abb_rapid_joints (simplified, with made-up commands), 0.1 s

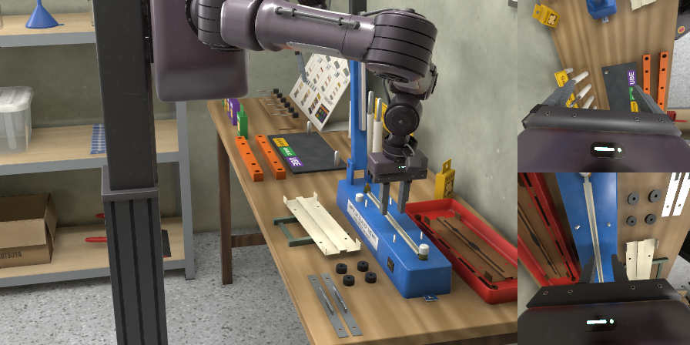R joints 87 46 -113 108 -62 -7 60, 416 -165 112, 0 10 -100, -100 0 0, 28. L joints 134 79 -131 126 -75 4 -150, 412 303 281, 19 -11 -98, -94 27 -21, 110. Torso joints 787. Base. Camera -105 -1372 726, 18 91 -38, 98 -20 -1
T_ROB_R: MoveAbsJ [87.0,45.6,-112.7,108.3,-61.8,-7.1,60.5], v10, fine, tool0;
T_ROB_R: g_MoveTo 28.0;
T_ROB_L: MoveAbsJ [134.1,78.5,-131.3,126.5,-74.6,4.0,-149.8], v10, fine, tool0;
T_ROB_L: g_MoveTo 110.0;
Set_torso [787.4];
Set_base [0.0,0.0,0.0];

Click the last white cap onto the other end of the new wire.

T_ROB_R: MoveAbsJ [85.7,39.3,-111.7,108.1,-59.9,-7.7,66.2], v400, fine, tool0;
T_ROB_L: MoveAbsJ [133.8,78.6,-131.5,126.4,-74.2,3.6,-149.9], v20, fine, tool0;
Set_torso [790.0];
Set_base [-0.2,0.0,0.0];
